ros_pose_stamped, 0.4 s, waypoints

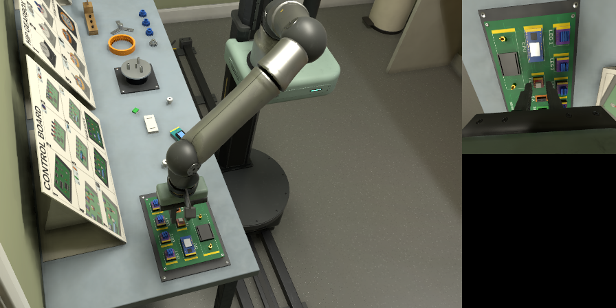R 483 -410 43, 0 0 -100, 0 -100 0, 26. Base. Camera 1128 -618 1087, -59 29 -76, 31 94 11
pose: {position: {x: 0.4832, y: -0.4101, z: 0.0430}, orientation: {x: 1.000, y: 0.000, z: 0.002, w: 0.001}}
gripper: {position: 0.0259}
base: {forward: 0.0000, left: 0.0000, turn_left: 0.000}

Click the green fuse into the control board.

pose: {position: {x: 0.3437, y: -0.4185, z: 0.0516}, orientation: {x: 0.989, y: 0.116, z: 0.093, w: -0.013}}
base: {forward: -0.0001, left: 0.0000, turn_left: 0.000}
